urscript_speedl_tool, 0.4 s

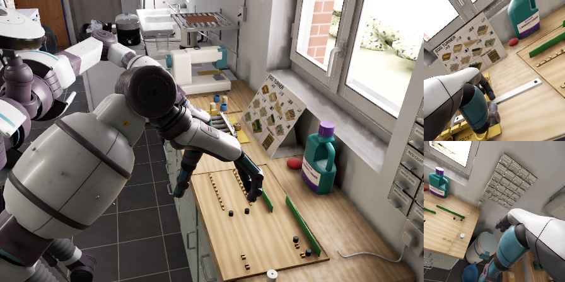R 10 443 540, 0 100 0, 100 0 4, 119, tips 21 -14 152, 30 130 154, 6 130 155. L -46 832 1400, -1 100 0, -95 -1 -32, 0, tips 24 -43 132, 27 -72 136, 9 -56 78. Base. Camera 922, 0 52 85, 100 -1 0

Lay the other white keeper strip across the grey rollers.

speedl(in_tool([0.000, 0.000, 0.000, 0.00, 0.00, 0.00]), a=5) # right
rq_move(0) # right
set_thumb([0.000, 0.000, 0.000]) # right
set_index([0.000, 0.000, 0.000]) # right
set_middle([0.000, 0.000, 0.000]) # right
speedl(in_tool([-0.227, -0.032, -0.016, 0.02, 0.00, 0.03]), a=5) # left
rq_move(254) # left
set_thumb([0.000, 0.000, 0.000]) # left
set_index([0.000, 0.000, 0.000]) # left
set_middle([0.000, 0.000, 0.000]) # left
set_base([0.000, 0.000, 0.000])
